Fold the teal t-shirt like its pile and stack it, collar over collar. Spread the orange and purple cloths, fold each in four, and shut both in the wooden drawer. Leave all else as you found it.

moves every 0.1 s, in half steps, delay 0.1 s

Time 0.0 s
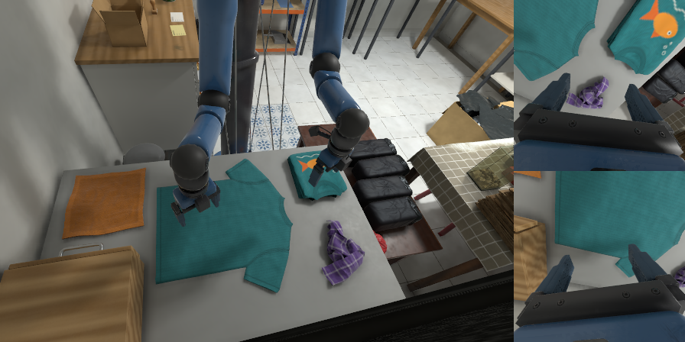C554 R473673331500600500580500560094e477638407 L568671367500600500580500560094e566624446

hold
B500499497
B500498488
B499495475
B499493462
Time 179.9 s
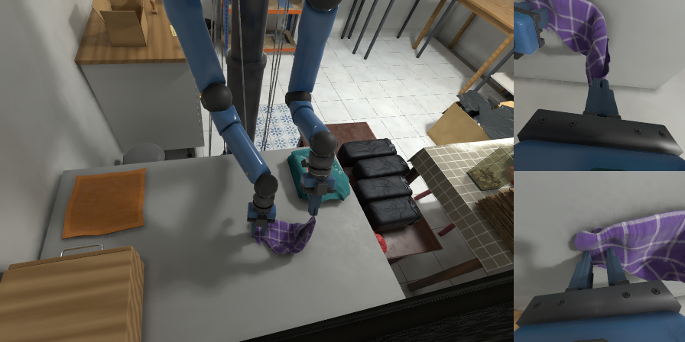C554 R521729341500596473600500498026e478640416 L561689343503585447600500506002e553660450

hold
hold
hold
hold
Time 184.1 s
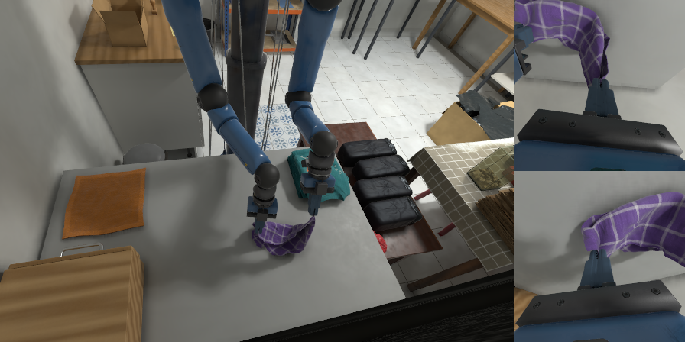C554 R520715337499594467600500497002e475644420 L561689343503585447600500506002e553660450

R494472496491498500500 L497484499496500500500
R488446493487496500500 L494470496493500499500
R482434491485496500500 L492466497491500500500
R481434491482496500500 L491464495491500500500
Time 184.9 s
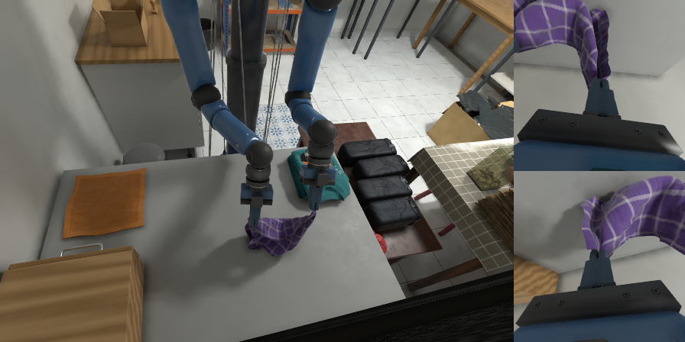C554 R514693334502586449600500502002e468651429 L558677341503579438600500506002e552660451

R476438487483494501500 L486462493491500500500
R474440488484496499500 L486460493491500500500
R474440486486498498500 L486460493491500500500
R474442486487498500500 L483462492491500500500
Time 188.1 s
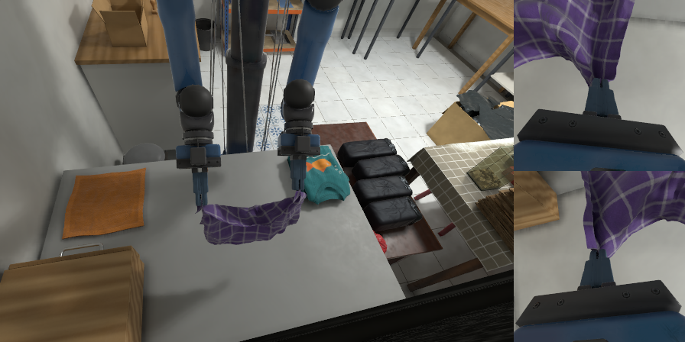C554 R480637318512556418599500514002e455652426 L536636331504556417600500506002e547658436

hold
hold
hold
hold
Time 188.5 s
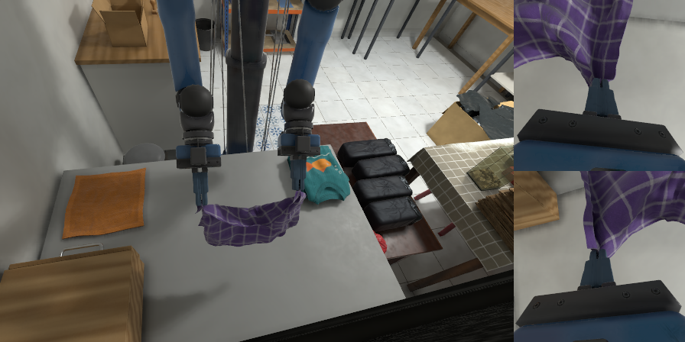C554 R480636318512556418599500514002e455652426 L536636331504556417600500506002e547658436

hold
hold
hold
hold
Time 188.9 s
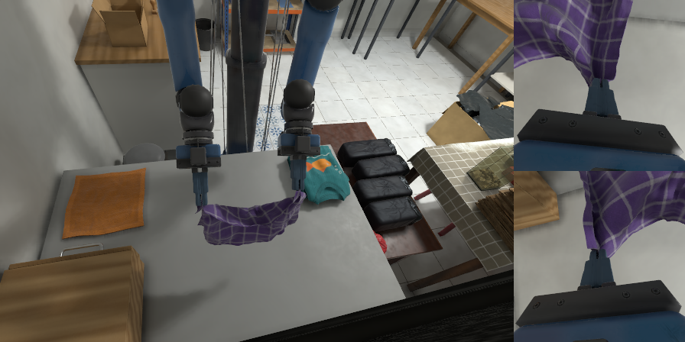C554 R480637318512556418599500514002e455652426 L536636331504556417600500506002e547658436

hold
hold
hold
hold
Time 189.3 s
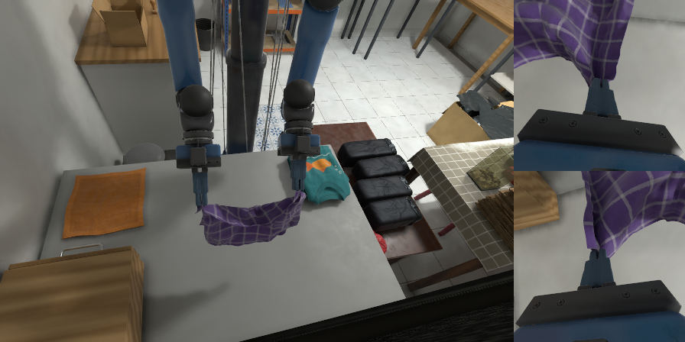C554 R480636318512556418599500514002e455652426 L536636331504556417600500506002e547658436

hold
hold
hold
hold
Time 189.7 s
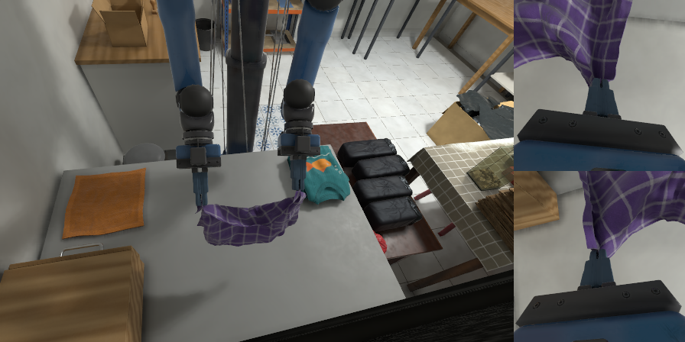C554 R480636318512556418599500514002e455652426 L536636331504556417600500506002e547658436

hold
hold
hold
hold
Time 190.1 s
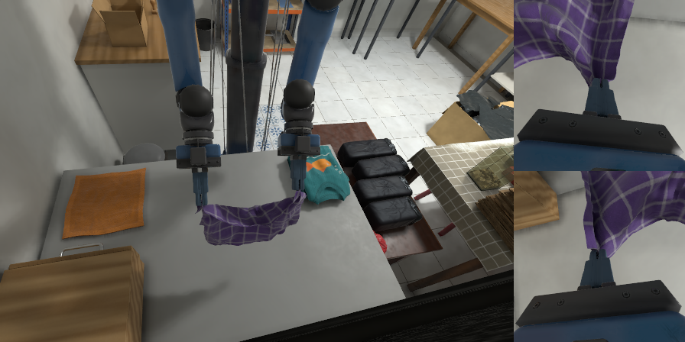C554 R480636318512556418599500514002e455652426 L536636331504556417600500506002e547658436

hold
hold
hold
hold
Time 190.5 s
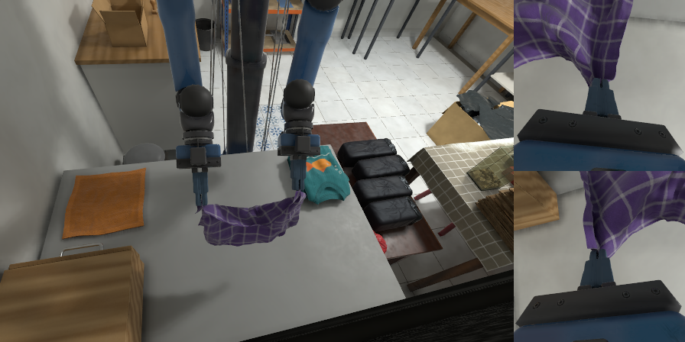C554 R480636318512556418599500514002e455652426 L536636331504556417600500506002e547658436

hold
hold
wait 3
R500498500 L500498500
R500490500e500490500 L500490500e501490502
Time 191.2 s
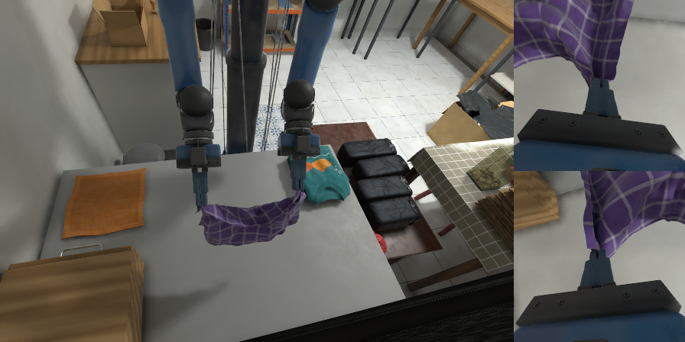C554 R480637318512556418599500514002e455652426 L536636331504556417600500506002e547658436

R500474500e500474500 L500474500e501474502
R500458500e500462500 L498458501e500462500
R501450502e500456496 L499450503e498458496
R501450502e500456496 L501450502e498458496
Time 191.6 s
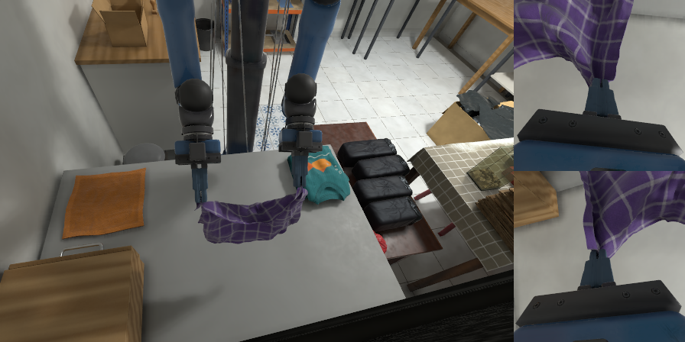C554 R480631317512556418599500514002e455647426 L536631331504556417600500505002e547653436

R500454500e499458498 L500454500e499458498
R500458500e500458500 L500458500e500458500
R500464500e499460503 L500464500e500460504
R500476500e497466508 L500474500e502466510
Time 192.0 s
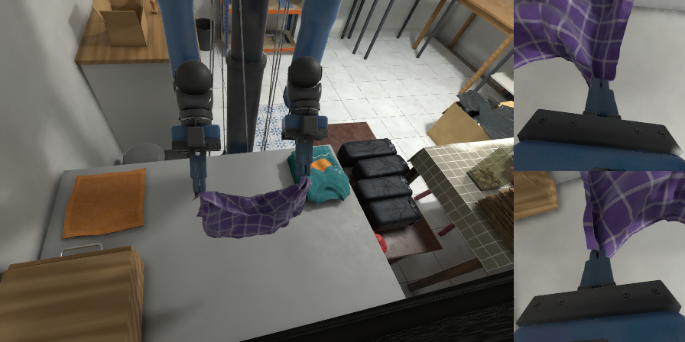C554 R480621317512556418599500515002e455638425 L536620331504556417600500505002e547643435

hold
R499498503
hold
hold
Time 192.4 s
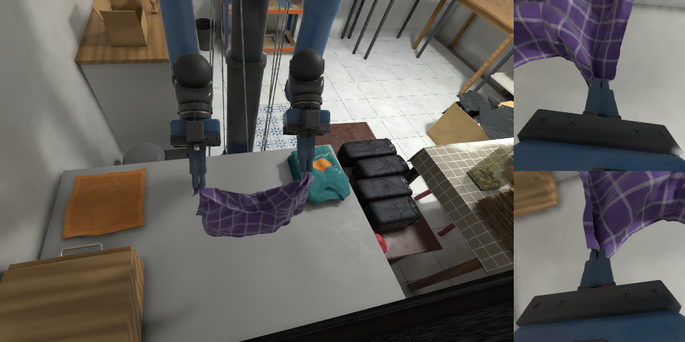C554 R480618318512556418599500514002e455633426 L536618331504556417600500506002e547639436

hold
hold
hold
hold
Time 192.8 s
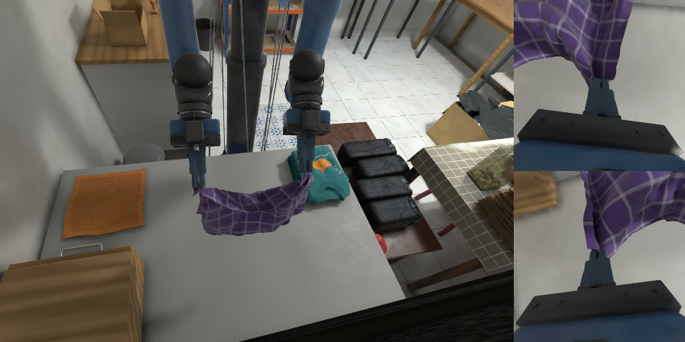C554 R480618317512556418599500514002e455633426 L536617331504556417600500506002e547639436

hold
hold
R494512516500498500500 L504514518
R489526534500496500500 L507528539500502500500
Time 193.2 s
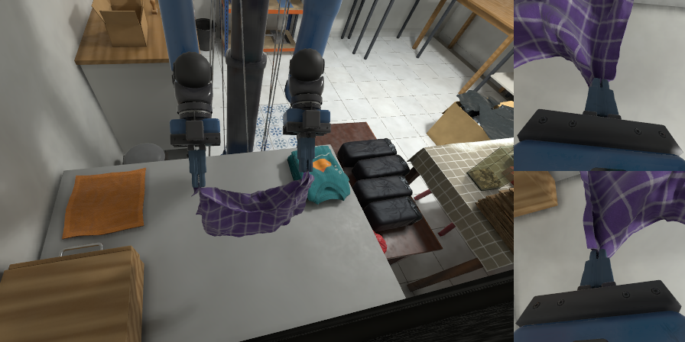C554 R480618318512556418599500514002e455633426 L536617331504556417600500506002e547639436

R485532544500496500500 L507532548497504499500
R486530546500496500500 L506530550497504499500
R487528543500494500500 L505530548500504500500
R487528539500494500500 L503530545
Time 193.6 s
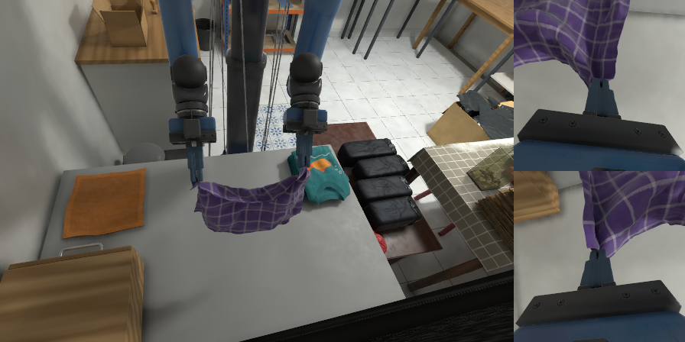C554 R477624326514556419598500517002e451637436 L537624340503555417600500503002e550641450

R489528538499496498500 L502528541500502500500
R487528539500496500500 L499528540500504500500
R488526541500496500500 L497526541500504500500
R489522543500496500500 L493524543
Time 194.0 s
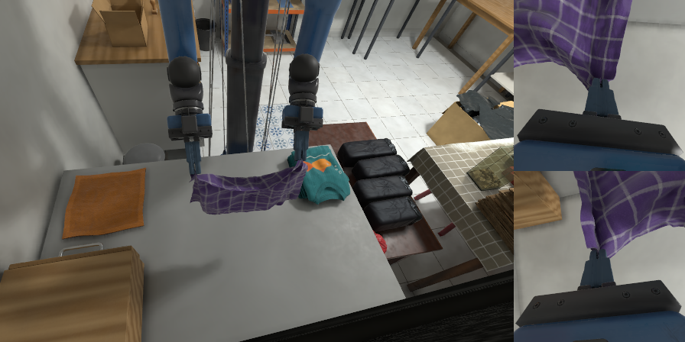C554 R474630335518556419598500521002e448640448 L537631350500556417600500501002e554641464

R492520544 L492522544500502500500
R491522542 L491520542
R491522542 L491520542
R491520542 L491520542
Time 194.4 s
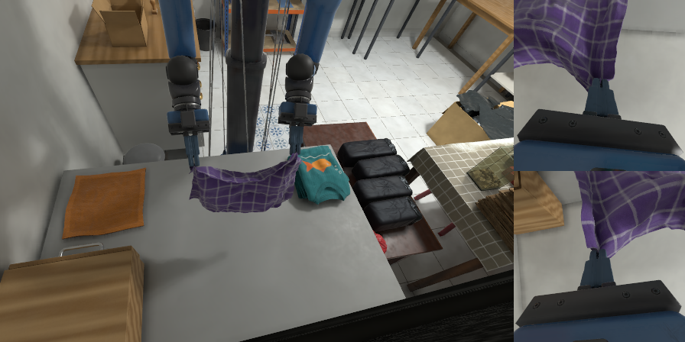C554 R472635344519556419597500523002e445642459 L535636359499556417600500499002e558639475

R492518539 L490520540
R490518540 L490518540
R491518542 L489516543
R491516542 L489516543
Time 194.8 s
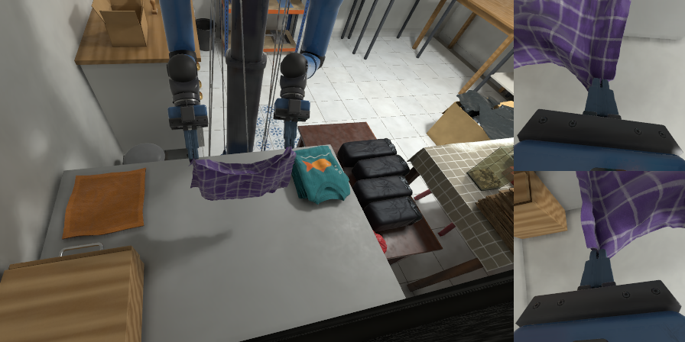C554 R470640353519556419597500523002e442641471 L533640368499556417600500499002e565636485

R491514542 L491516542
R492512539 L492514539
R496508524 L493508523
hold
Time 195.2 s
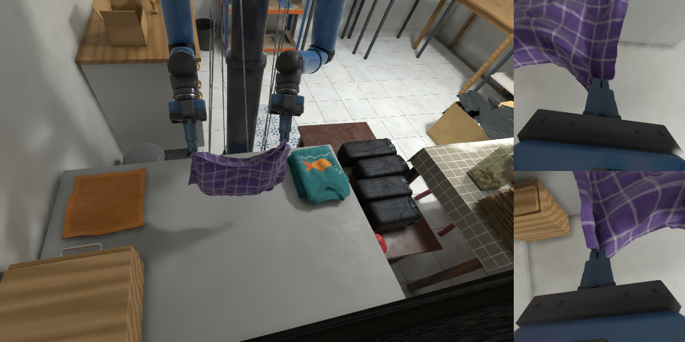C554 R468643362519556419597500523002e440639482 L531643378499556417600500499002e574632490

R499500498
L501500497
hold
hold
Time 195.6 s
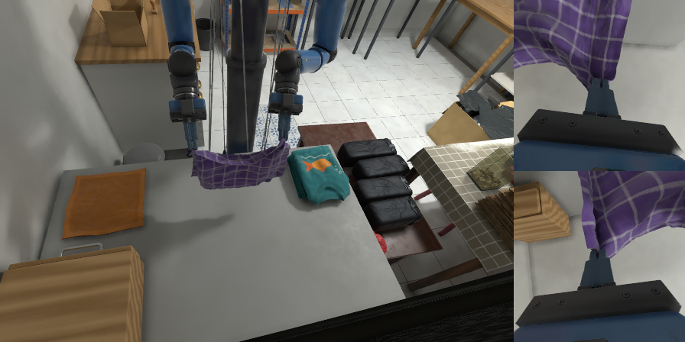C554 R467643363519556419597500523002e440639483 L531644378499556417600500499002e575632490

hold
L502498504
hold
hold
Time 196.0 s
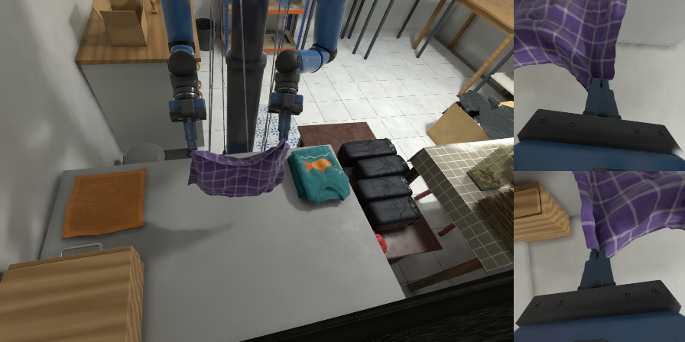C554 R467643363519556419597500523002e440639483 L531644379499556417600500499002e576632491

L499500498
hold
hold
hold
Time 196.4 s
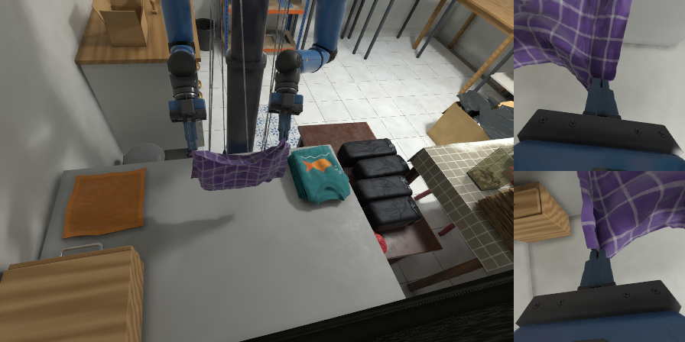C554 R467643363519556419597500523002e440639483 L531644378499556417600500499002e576632491

hold
hold
hold
hold
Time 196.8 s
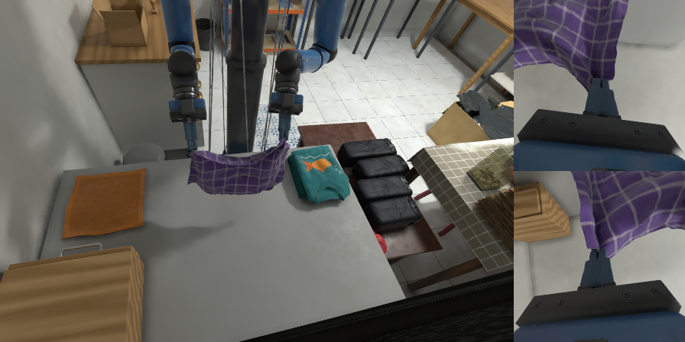C554 R467643363519556419597500523002e440639483 L531644378499556417600500499002e576632490

hold
hold
hold
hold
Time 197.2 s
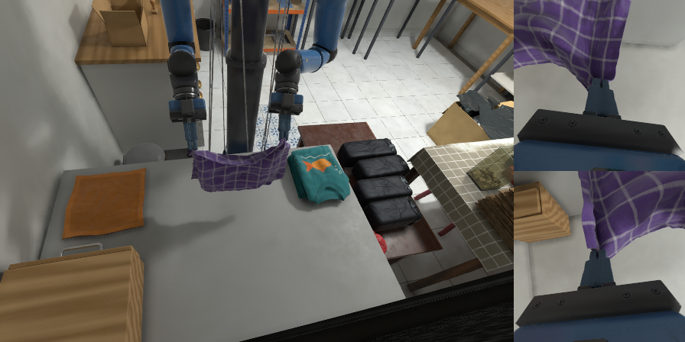C554 R467643363519556419597500523002e440639483 L531644378499556417600500499002e576632490

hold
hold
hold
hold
